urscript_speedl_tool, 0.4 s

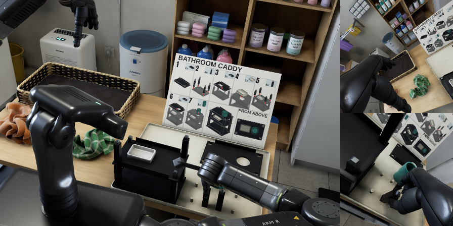R 179 921 842, 0 100 0, 29 0 96, 8, tips 15 30 124, 16 62 126, 6 44 75, -10 40 66, -21 39 59. L -202 472 985, 0 100 0, -23 0 -97, 96, tips 15 12 123, 21 -106 124, 4 -106 125, -13 -107 122, -28 -104 102. Base. Camera 996, 4 59 80, 100 -6 0

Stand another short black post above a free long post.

speedl(in_tool([0.000, 0.000, 0.000, 0.00, 0.00, 0.00]), a=5) # right
rq_move(255) # right
set_thumb([0.012, 0.087, -0.044]) # right
set_index([0.017, -0.084, -0.049]) # right
set_middle([0.000, 0.001, -0.007]) # right
set_ring([0.000, 0.000, -0.006]) # right
set_little([-0.001, 0.000, -0.005]) # right
speedl(in_tool([0.000, 0.000, 0.000, 0.00, 0.00, 0.00]), a=5) # left
rq_move(0) # left
set_thumb([0.000, 0.000, 0.000]) # left
set_index([0.000, 0.000, 0.000]) # left
set_middle([0.000, 0.000, 0.000]) # left
set_ring([0.000, 0.000, 0.000]) # left
set_little([0.000, 0.000, 0.000]) # left
set_base([0.000, 0.000, 0.000])
